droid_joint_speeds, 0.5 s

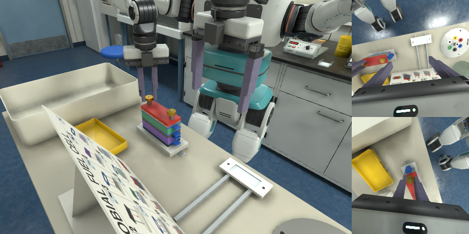R joints 107 34 -103 103 -77 84 -158, 443 -129 143, 0 0 -100, -71 70 0, 26. L joints 113 26 -96 80 110 -99 37, 503 135 260, 0 0 -100, 28 96 0, 128. Torso joints 329. Base. Camera 930 305 499, -69 -46 -56, -56 83 1

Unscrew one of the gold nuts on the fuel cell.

[0.06, -0.01, -0.07, 0.00, 0.04, -0.05, 1.01, 0.68, 0.00, 0.00, 0.00, 0.00, 0.00, 0.00, 0.00, 0.00, 0.001, 0.000, 0.000, 0.000]
